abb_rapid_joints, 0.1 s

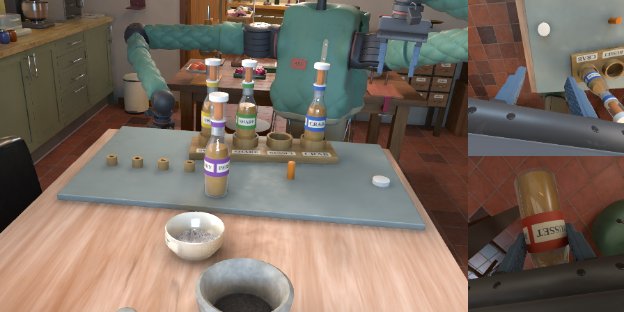R joints 81 84 -105 129 -111 78 -32, 512 -475 767, -1 -12 -99, -99 15 -1, 57. L joints 114 56 -91 102 -72 105 -132, 730 331 1228, 0 0 -100, 0 -100 0, 60. Torso joints 610. Base. Camera 1882 359 1449, -86 -33 -40, -37 93 4
T_ROB_R: MoveAbsJ [81.4,83.8,-104.9,129.0,-110.7,77.7,-32.3], vmax, fine, tool0;
T_ROB_R: g_MoveTo 56.6;
T_ROB_L: MoveAbsJ [114.0,55.6,-90.8,101.8,-72.4,105.2,-131.7], vmax, fine, tool0;
T_ROB_L: g_MoveTo 60.2;
Set_torso [610.3];
Set_base [0.0,0.0,0.0];

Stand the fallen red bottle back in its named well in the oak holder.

T_ROB_R: MoveAbsJ [84.7,82.3,-102.0,131.3,-105.2,81.9,-30.0], vmax, fine, tool0;
T_ROB_R: g_MoveTo 46.9;
Set_base [-0.1,0.0,0.0];
